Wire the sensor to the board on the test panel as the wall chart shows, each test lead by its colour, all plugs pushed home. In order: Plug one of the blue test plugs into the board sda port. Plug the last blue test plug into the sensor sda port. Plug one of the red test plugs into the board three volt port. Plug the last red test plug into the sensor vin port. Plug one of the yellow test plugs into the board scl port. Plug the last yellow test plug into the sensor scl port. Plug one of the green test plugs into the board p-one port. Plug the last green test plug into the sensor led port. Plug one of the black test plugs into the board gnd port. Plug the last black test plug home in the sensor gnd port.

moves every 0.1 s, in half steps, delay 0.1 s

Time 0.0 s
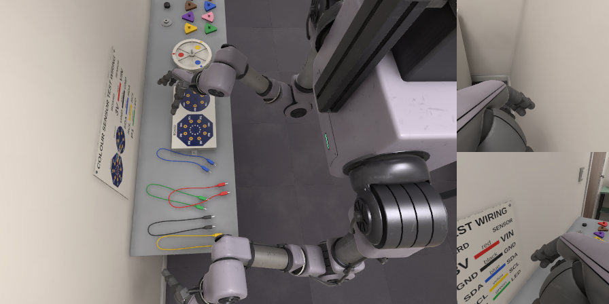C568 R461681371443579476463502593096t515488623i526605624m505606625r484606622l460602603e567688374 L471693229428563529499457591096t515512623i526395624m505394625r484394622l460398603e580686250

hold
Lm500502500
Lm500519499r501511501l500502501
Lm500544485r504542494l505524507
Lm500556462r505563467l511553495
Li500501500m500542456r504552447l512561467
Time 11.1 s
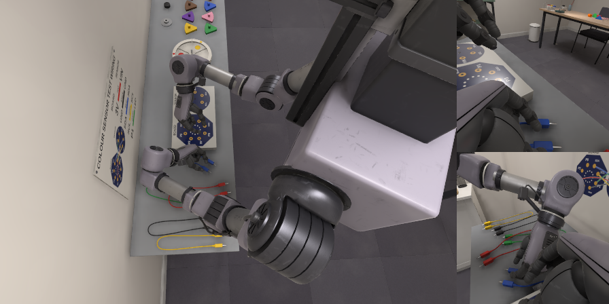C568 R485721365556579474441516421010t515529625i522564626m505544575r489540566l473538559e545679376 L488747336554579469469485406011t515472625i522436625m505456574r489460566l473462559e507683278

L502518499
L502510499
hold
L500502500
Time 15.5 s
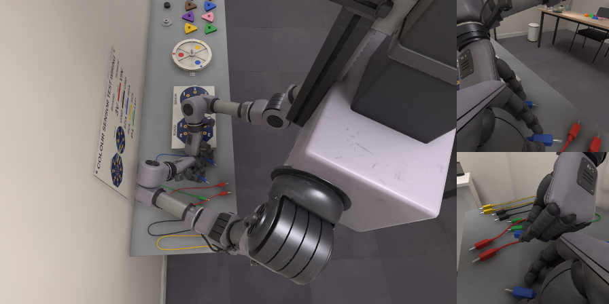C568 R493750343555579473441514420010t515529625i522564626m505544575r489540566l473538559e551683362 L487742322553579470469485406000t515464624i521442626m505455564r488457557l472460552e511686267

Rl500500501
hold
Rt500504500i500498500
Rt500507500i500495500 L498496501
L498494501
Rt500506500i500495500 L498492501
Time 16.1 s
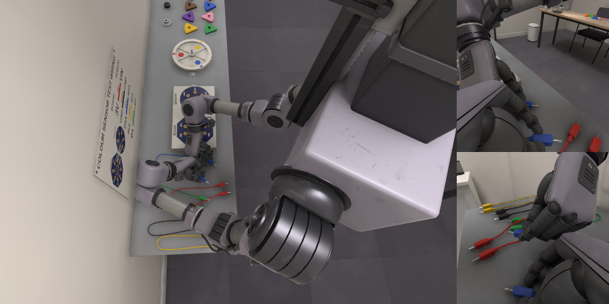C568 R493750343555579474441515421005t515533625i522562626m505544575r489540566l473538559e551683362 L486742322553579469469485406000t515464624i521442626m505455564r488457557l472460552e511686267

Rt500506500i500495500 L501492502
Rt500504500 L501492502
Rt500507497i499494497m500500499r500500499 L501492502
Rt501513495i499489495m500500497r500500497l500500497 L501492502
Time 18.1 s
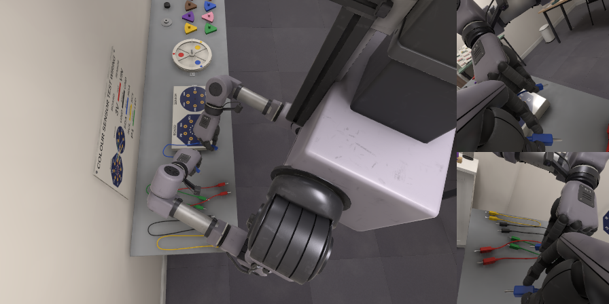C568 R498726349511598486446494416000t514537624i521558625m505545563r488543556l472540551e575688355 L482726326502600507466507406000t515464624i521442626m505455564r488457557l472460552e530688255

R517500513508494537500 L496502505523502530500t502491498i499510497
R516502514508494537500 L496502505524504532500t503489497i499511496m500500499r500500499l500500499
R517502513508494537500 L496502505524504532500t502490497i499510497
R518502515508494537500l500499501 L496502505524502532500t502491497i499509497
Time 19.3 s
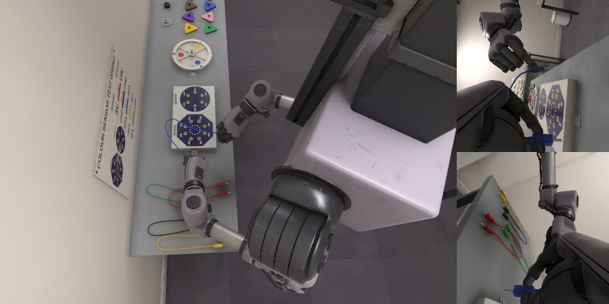C568 R505726358437578498472475407000t515537624i521558625m505545563r488543556l472540551e611682357 L477726331447567552449524417000t515463624i521442626m505455563r488457556l472460551e552684245

R514506512508494533500t503509497i499490496 Lm500501501
R509504511507496526500t502507498i499492497 L498500501502500503500i499508497r500500501l500500501
R504502507503498517500
R502500503502500508500t502507498i499493498r500500501
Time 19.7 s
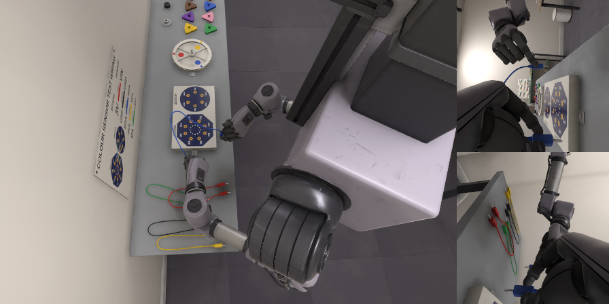C568 R507726361422563498481474405000t515537624i521558625m505545563r488543556l472540551e616680356 L476726331444562555448525419000t515464624i521442626m505456563r488457557l472460551e553683246

Rm500500501
hold
hold
hold
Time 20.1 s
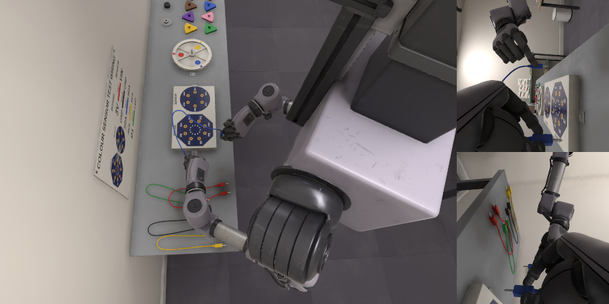C568 R507726361421561499481475405000t515537624i521558626m505545564r488543557l472540551e616680356 L476726331444562555448525419000t515463624i521442626m505456564r488457557l472460552e553683246

hold
hold
hold
hold
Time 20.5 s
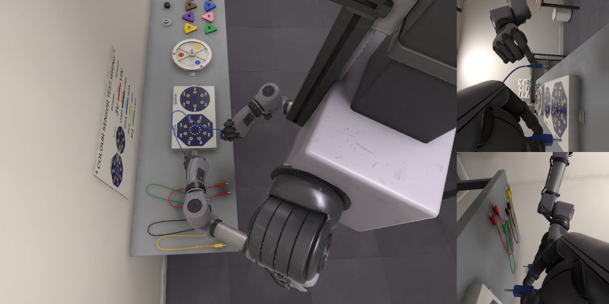C568 R507726361421562499481475405000t515537624i521558626m505545564r488543557l472540551e616680356 L476726331444562555448525419000t515464624i521442626m505456564r488457557l472460552e553683246

hold
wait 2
B502495504
B505485511
B510474520
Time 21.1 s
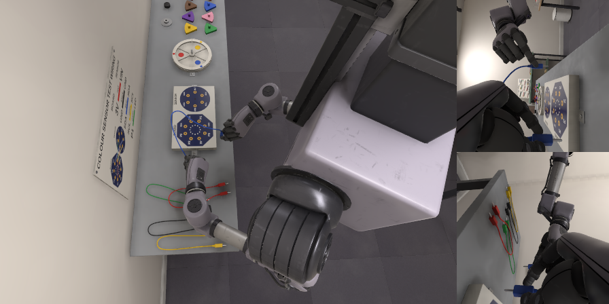C568 R507726361421562499482475405000t515537624i521558626m505545564r488543557l472540551e616680357 L476726331444562555448525418000t515464624i521442626m505456564r488457557l472460552e554683247

B514463528
B517455535
B520447541
B523441545
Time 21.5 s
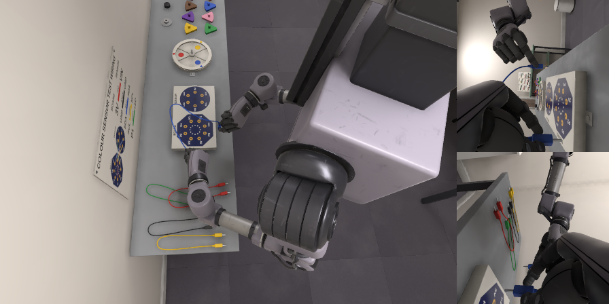C568 R504726371421561493489475404000t515537624i521558626m505545564r488543557l472540551e614680375 L476726339440562551454525415000t515464624i521442626m505456564r488457557l472460552e559683261

B525438548
B526436550
B526435551
B526435550
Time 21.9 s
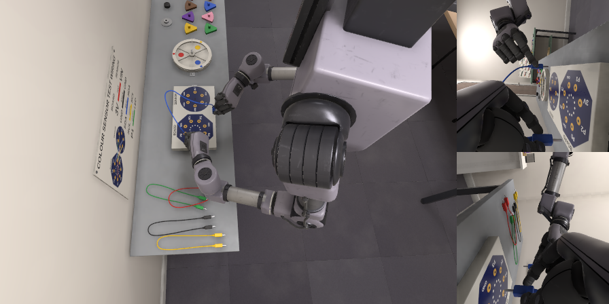C568 R498726390423562483502475403000t515537624i521558626m505545564r488543557l472540551e605680408 L474726355434562542466525409000t515463624i521442626m505456564r488457557l472460552e567683288

B525439547
B522445543
B519451539
B516459532
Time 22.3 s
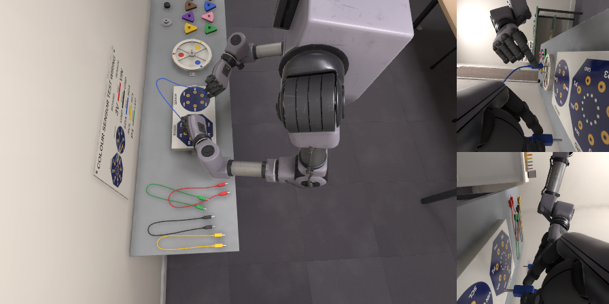C568 R488726408426562472515475404000t515537624i521558626m505545564r488543557l472540551e593680441 L469726370428562533479525406000t515463624i521442626m505456564r488457557l472460552e571683316

B512468524
B508478517
B504489508
hold
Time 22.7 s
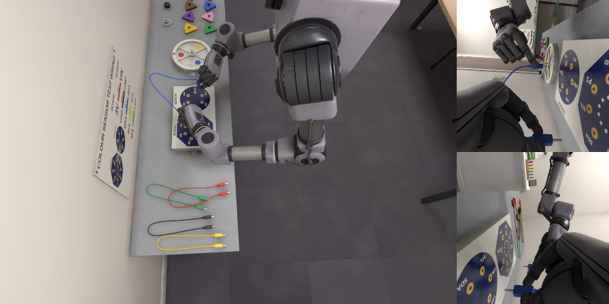C568 R482726418429562467522475406000t515537624i521558626m505545564r488543557l472540551e584680458 L466726378426561527486525404000t515463624i521442626m505456564r488457557l472460552e572683331

hold
hold
hold
hold
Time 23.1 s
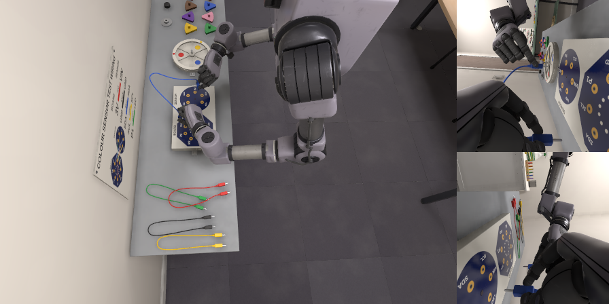C568 R482726417429562466523475406000t515537624i521558626m505545564r488543557l472540551e583680458 L466726377426562527486525404000t515463624i521442626m505456564r488457557l472460552e572683332

hold
hold
hold
R503502501 L503502501
R505504501i499491497l500499501 L505504501
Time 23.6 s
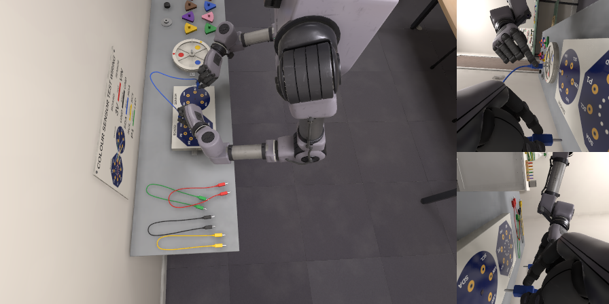C568 R482726418429562466523475406000t515537624i521558626m505545564r488543557l472540551e583680458 L466726378426562527486525404000t515463624i521442626m505456564r488457557l472460552e572683332

R510506501 L511506503
R513508502 L514510503
R512514504 L515516502
R509522504 L513522502
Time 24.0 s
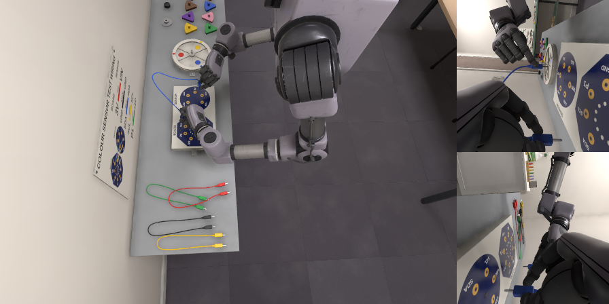C568 R484728418429562466523475406000t515537624i521558626m505545564r488543557l472539552e584679458 L468728378426562527486525404000t515463624i521442626m505456564r488457557l472460552e573683333

R505526501500498500500 L505526501
R502526499 L500526500
R500520500 L500520500
R500514500 L500514500
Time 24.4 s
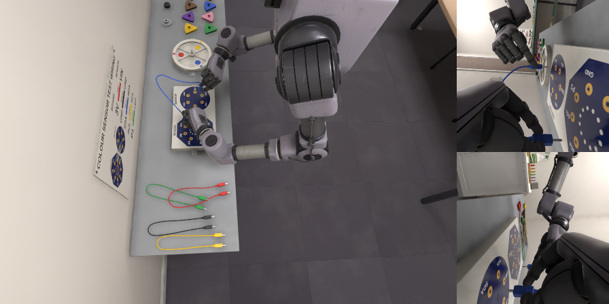C568 R485733418429561466523475406000t515536624i521558626m505545564r488543557l472539552e584680458 L469733378426562527486525404000t515463624i521442626m505456564r488457557l472460552e573683334

R500508500
hold
L500500500
Lt503491497i499509497r500500499
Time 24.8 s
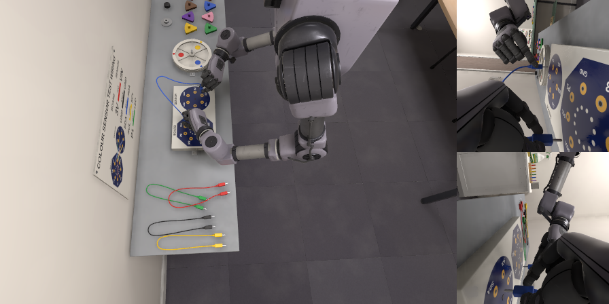C568 R485734418429561466523475406000t515536624i521558626m505545564r488543557l472539552e583680457 L469734378426562527486525404000t515464624i521442626m505456564r488457557l472460552e573683334

hold
hold
hold
R501504502 L499504498
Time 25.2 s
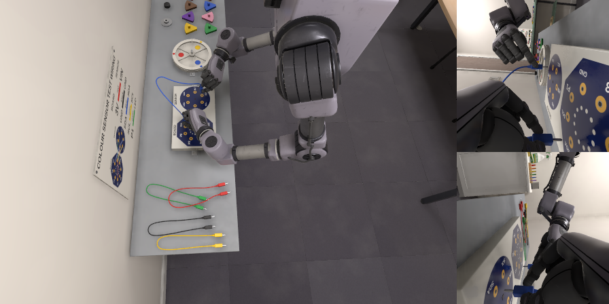C568 R485734418429562466523475406000t515536624i521558626m505545564r488543557l472539552e583680457 L470734378426562527486525404000t515463624i521442626m505456564r488457556l472460552e573683334

R499510503 L501510497
R498512501 L500510496
R498510501 L501510497
R500508500 L499508498
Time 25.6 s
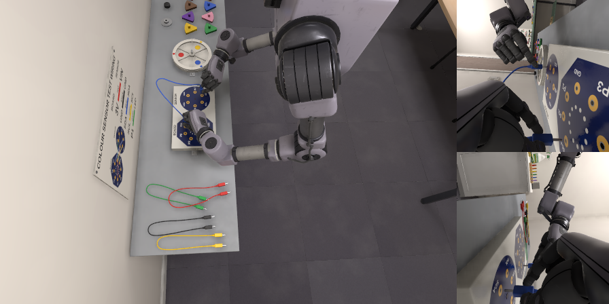C568 R485736418429562466523475406000t515536624i521558626m505545564r488543557l472539552e582680457 L470736378426562527486525404000t515463624i521442626m505456564r488457556l472460552e572683334

R500510500 L500510500
R501508497 L500508500
R502508496 L500508500
hold
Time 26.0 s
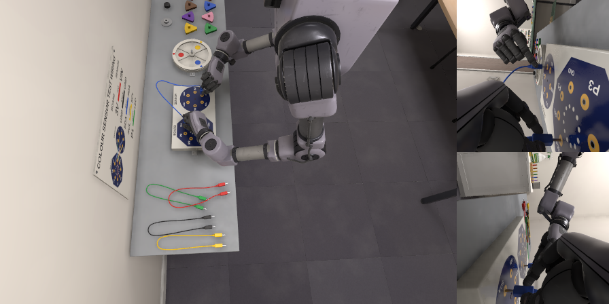C568 R485738418429561466523475406000t515536624i521558626m505545564r488543557l472539552e582681456 L470738378426562527486525404000t515463624i521442626m505456564r488457556l472460552e572683334

hold
Rt503508498i499490496l500501499
Rt503510497i499489495m500500499r500500499 Lt503489497i499512496l500500499
Rt504512496i499487494 Lt503488496i499513495m500499499
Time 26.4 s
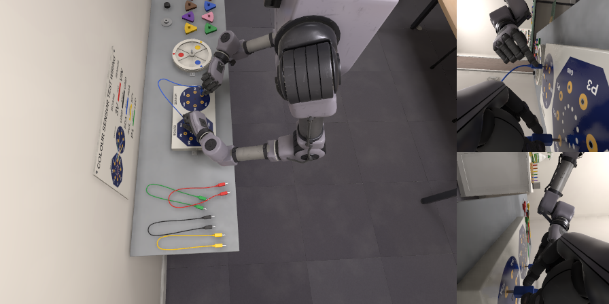C568 R485738418429561466523475406000t515536625i521558625m505545564r488543557l472540552e582681456 L470738378426562527486525404000t515463624i521442626m505456564r488457556l472460552e572683334

Rt504514495i499486494 Lt503486495i499515494
Rt503509497i499492497 Lt503484494i499517493
Rt503508498 Lt503486495i499515494
Lt503492498i499510497
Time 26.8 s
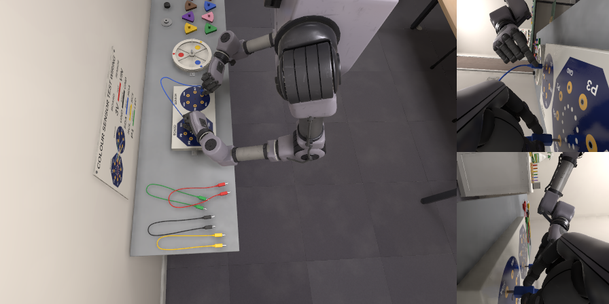C568 R485738418429562466523475406000t515536624i521557625m505545563r488543556l472540551e582681456 L470738378426562527486525404000t515462624i521442626m505455563r488457556l472460551e572683334

Lt503493498i499509497
Rr500500501
R500502500t504511496i499489496m500500501 L501504497t503488496i499513495m500501501l500500501
R498508501497500499500t504514496i499487495 L500510496503500501500t503486495i499514494
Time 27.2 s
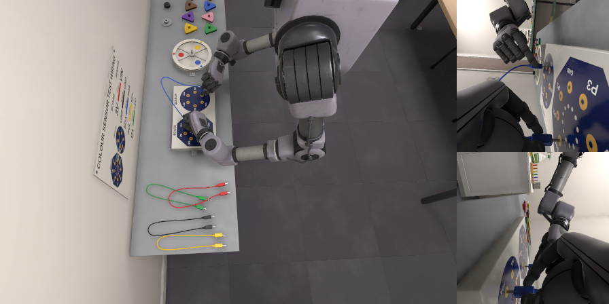C568 R485738418429562466523475406000t515536625i521557625m505545563r488543556l472540551e582681456 L470738378426562527486525404000t515463624i521442626m505455563r488457556l472460551e572683334

R498514501493500497500t504515495i499486494m500500499 L499514494506500499500t504484494i499517493
R498516501493500497500t505517494i499482492m500500499r500500499 L499516494508500498500t504481492i498520491l500500499
R499516503493500497500t505520492i498479490 L499514494t505479491i498523489m500499499
R499514503t506522491i498477489 L500514496t505476490i498526487
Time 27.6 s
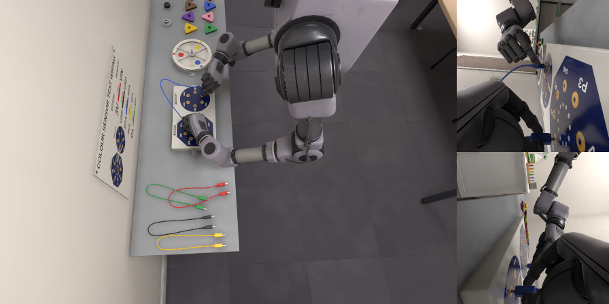C568 R485740418430561463523471407000t514538624i521558625m505545563r488543556l472540551e580681456 L469740377426561530486530406000t514461623i521442626m505456564r488457556l472460551e570684333

R499516503t507524490i498474487 L500516496499500498500t506475489i497530485
R499516503t508526488i498471484 L499516494t507474488i498531484
R498516504 L499516494
R498514504i498471485 L499514494t509476489
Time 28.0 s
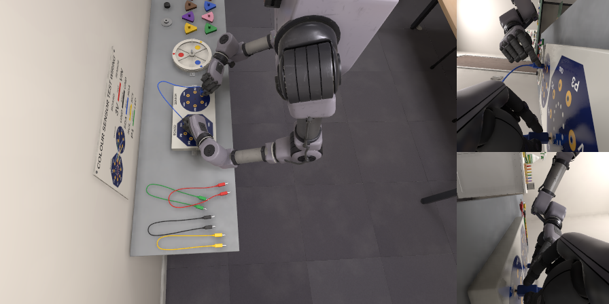C568 R485741419430561462523469408000t512540623i521558625m505545563r488543556l472540551e579682456 L469741376427561531486531406000t512459623i522441626m505455563r488457556l472460551e569684333

Rt510523490 Li497532483
R500508500 L499508498i497531484
R499508498 L500508500
R499508498 L500508500
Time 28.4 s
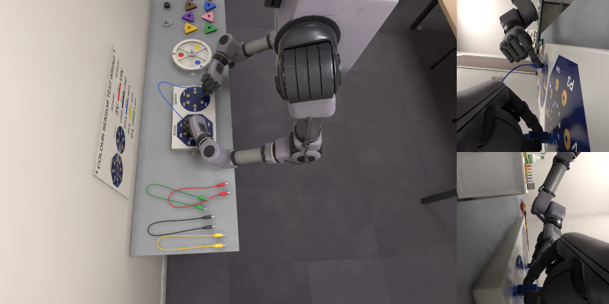C568 R485742419430561462523469408000t512540623i521558625m505545563r488543556l472540551e579682456 L469742377427561531486531406000t513458623i521441626m505455563r488457556l472460551e569684333

hold
hold
hold
hold
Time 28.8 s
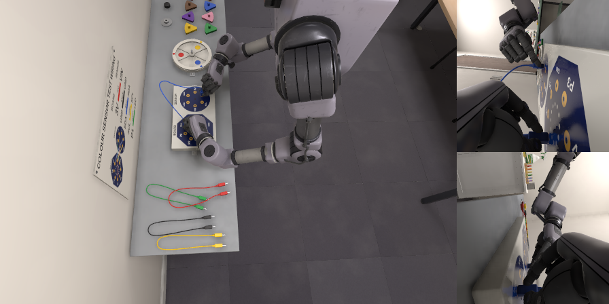C568 R485742419430561462523469408000t512540623i521558625m505545563r488543556l472540551e579682456 L469742377427561530486531406000t512458623i522441626m505455563r488457556l472460551e569684333

Rt511524489i498470484
Rt508517493i498478490 Lt507484493i498524489
R500504500t502505499i499493498 L499504498t502495499i499507498
R500500500t500499500i500501500 L500500500t500501500i500499500
R501500502
R504498502t501500500i500501500 L503496498
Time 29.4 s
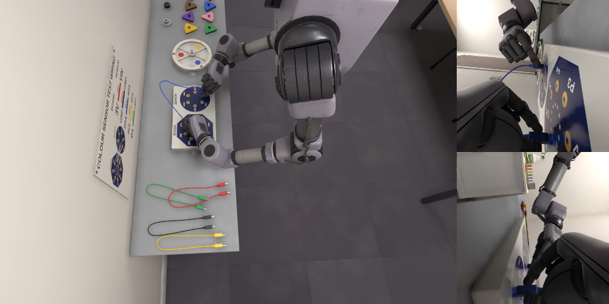C568 R485742419430561463523469408000t511538624i522560626m505545563r488543556l472540551e579682456 L470742377427561530487530406000t512460623i522439627m505455563r488457556l472460551e569684333

R513486506t501499500 L516486495t501501500i500500499
R527472509t500497500i500502500 L530474491t500503500i500498500
R535458511t501491500i500505499m500499504r500499503l500499503 L544466492t501509500i500495499m500501504r500501503l500501503
R534448510t502492501m500498507r500499505l501498505 L553460496t502509501i501496500m500501506r500501505l500501504
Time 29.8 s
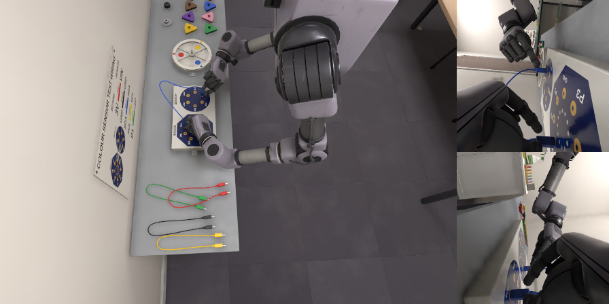C568 R489738420430561463523470407002t512537624i522562626m505545563r488543556l472540551e583680458 L474738375427561530487530405001t512462623i522437626m505455563r488457556l472460551e573683332

R530430507i500502500m500498508r500499505l501498506 L567450502t502507501i500499499r500501505l500501504
R531420505t502497500m500500506r500499506 L578442504t502504501m500500506r500501505l500501505
R526432501m500501505r500499505l500499503 L583440506m500500505r500501505l500501504
R516450500t501499500r500499504 L578442504m500501505r500501504l500501504
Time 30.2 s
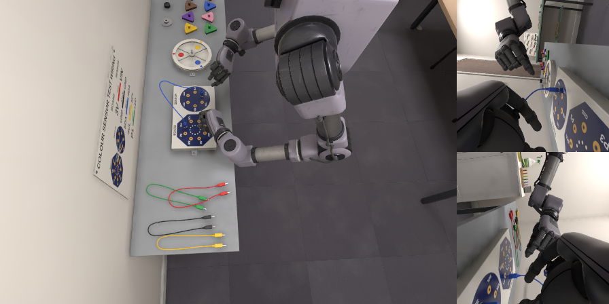C568 R495724421430562463523470407010t514529624i522565626m505543571r489541563l473538557e593674464 L488727376427562529487530405010t514471624i522435626m505456570r489459563l473462556e588676332

R506476499l500500502 L559456504
L537472503
R498500501r500500501 L515488502
hold
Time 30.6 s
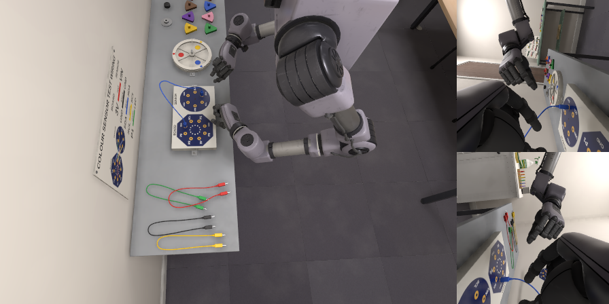C568 R497719421430561463523470407011t515528624i522565626m505544574r489540565l473538560e596671466 L499719376427561529487530405010t515471624i522435625m505457574r489460566l473462559e600667333

hold
hold
B499501501
B496507507
B490518517
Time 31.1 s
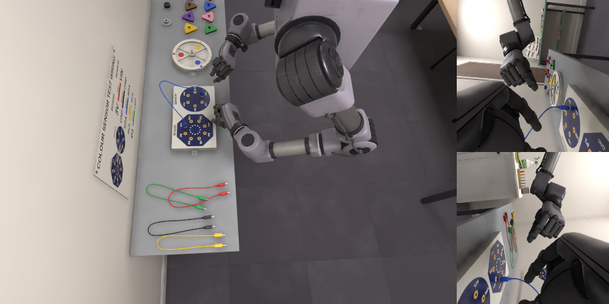C568 R497719421430561463523470408011t515528624i522565626m505544574r489540566l473538560e596671466 L499719376427561530487530405010t515471624i522435625m505457574r489460566l473462559e601666333

B482530529
B475541540
B470548548
B467554553
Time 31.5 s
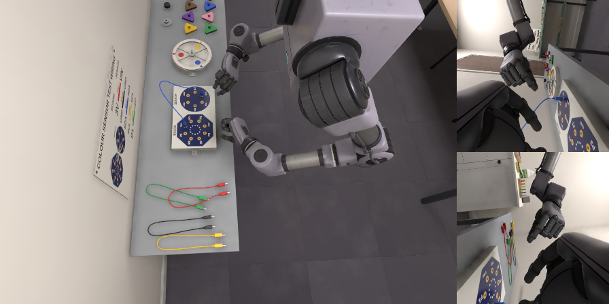C568 R501719403434561456531470410011t515528624i522565626m505544574r489540566l473538560e596671458 L508719358424561523495530405010t515471624i522435625m505457574r489460566l473462559e611666326

B465555555
B466554555
B468551551
B472546546
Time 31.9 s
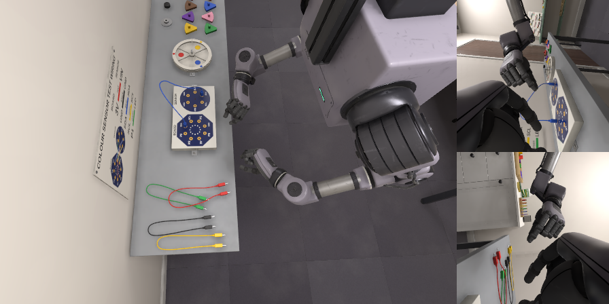C568 R513719371442561447545470416011t515528624i522565626m505544574r489540566l473538560e598671441 L527719327422561511510530405010t515471624i522435625m505457574r489460566l473462559e633666312

R500500500 B477537538
B484526526
B491514514
hold
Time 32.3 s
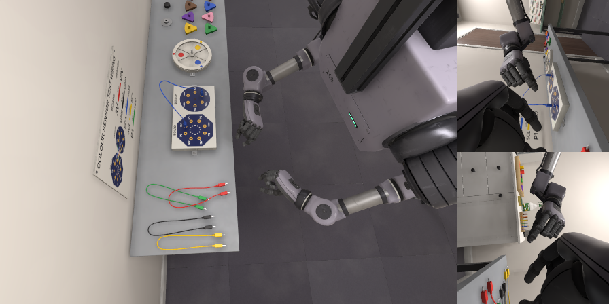C568 R524719352447561441553470421011t515528624i522565626m505544574r489540566l473538560e601671429 L541719310421561503519530407010t515471624i522435625m505457574r489460566l473462559e650666305

hold
hold
hold
hold
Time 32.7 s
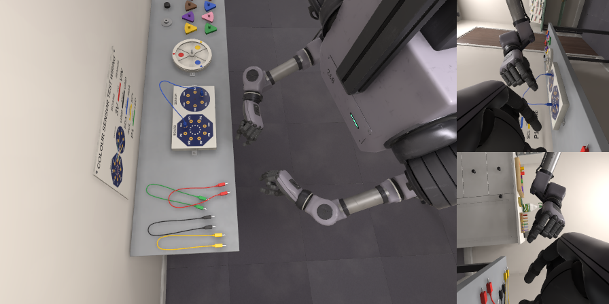C568 R524719352447561441553470421011t515528624i522565626m505544574r489540566l473538560e602671428 L541719310421561503520530407010t515471624i522435625m505457574r489460566l473462559e652666305

hold
hold
R496500498502502496500 L495500499501500495500
R493500492505502490500 L487500498503498489500
R484498486512504481500 L476498498504498479500
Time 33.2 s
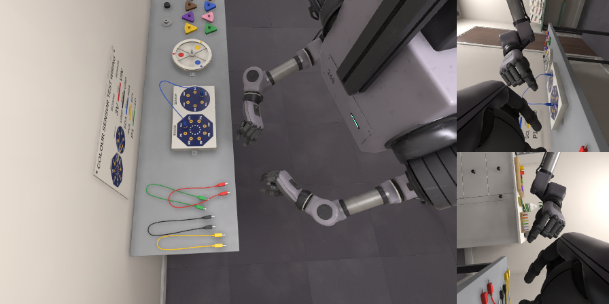C568 R524719352448563442552469420011t515528624i522565626m505544574r489540566l473538560e602671428 L541719310423563503521530407010t515471624i522435625m505457574r489460566l473462559e651666304

R478498483515506475500 L468496498506496471500
R474496481517508471500 L463496497507496465500
R474498481520508467500 L460498496508496463500
R473498479520508467500 L459498494507494461500
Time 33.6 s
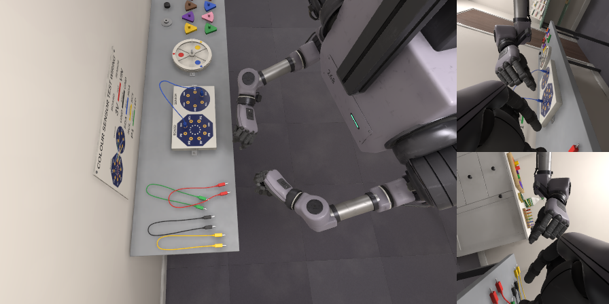C568 R520719348458577452542470415011t515528624i522565626m505544574r489540566l473538560e596674427 L535719310437578504529528409010t515471624i522435625m505457574r489460566l473462559e646672300

R472498477519508465500 L457498495508494460500
R473498479520508467500 L459498494509494462500
R473498479520508467500 L459498494508494463500
R473498479520508467500 L460500496507496461500
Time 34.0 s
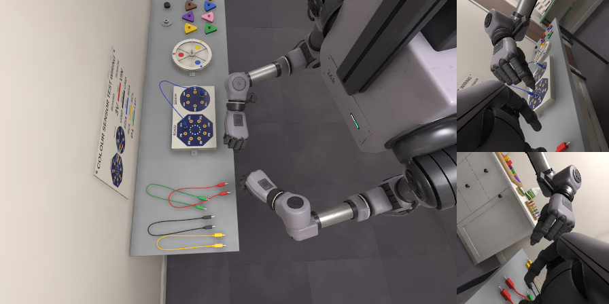C568 R515720344476591466530474408011t515528624i522565626m505544574r489540566l473538560e585680421 L527720309461592506540523411010t515471624i522435625m505457574r489460566l473462559e632680295

R472500477519508465500 L458500497508496460500
R472500477519508465500 L457500495509494462500
R472502477519508465500 L457502495508494463500
R473510479520508467500 L458514497508496463500
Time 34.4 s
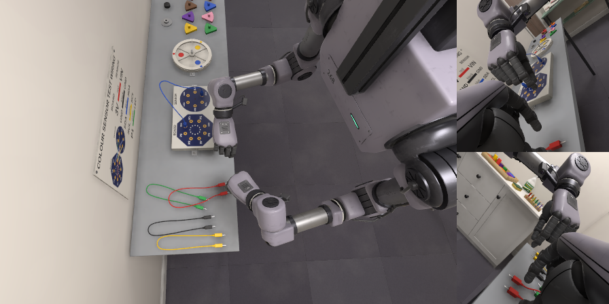C568 R510720340497598480519481404011t515528624i522565626m505544574r489540566l473538560e573685411 L520720308487599510549515414010t515471624i522435625m505457574r489460566l473462559e614686292

R471520480520508467500 L458526497508496463500
R472536477520508467500 L459546494508494460500
R472548477520508467500 L459562494507494461500
R473556479520508467500 L457570495507494461500
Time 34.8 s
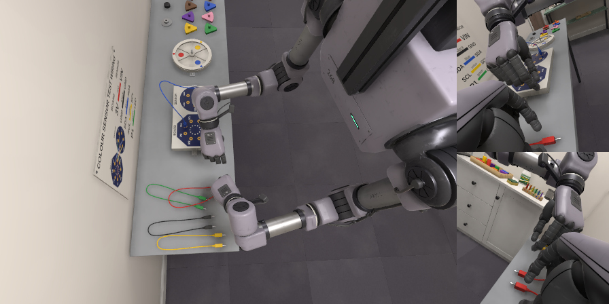C568 R505726336520598493510491401011t515528624i522565626m505544574r489540566l473538560e561687400 L512727308514598515555505416010t515471624i522435625m505457574r489460566l473462559e596688289

R471552480520508467500 L457566495508494463500
R471540480521508469500 L457550495508496463500
R472526477521508469500 L460538496506496464500
R473514479519508470500 L463520497506494468500
